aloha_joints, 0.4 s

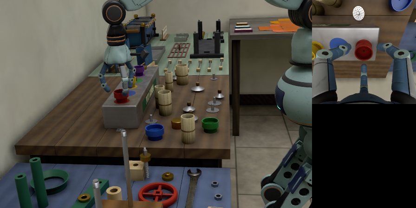R joints -17 49 63 -2 61 -42, 604 186 931, 0 0 -100, 50 87 0, 70, tips 0 -43 147, 37 22 147, -37 21 146. Torso joints 288. Base. Camera 252 1434 1352, 17 -92 -35, -98 -16 -6
[-0.294, 0.850, 1.103, -0.042, 1.065, -0.739, 0.49, 0.000, -0.043, 0.147, 0.037, 0.022, 0.147, -0.037, 0.021, 0.146, 0.288, 0.000, 0.000, 0.000]

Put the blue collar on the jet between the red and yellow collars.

[-0.377, 0.731, 1.267, -0.055, 1.026, -0.649, 0.50, 0.000, -0.043, 0.147, 0.037, 0.022, 0.147, -0.038, 0.022, 0.146, 0.288, 0.000, 0.000, 0.000]
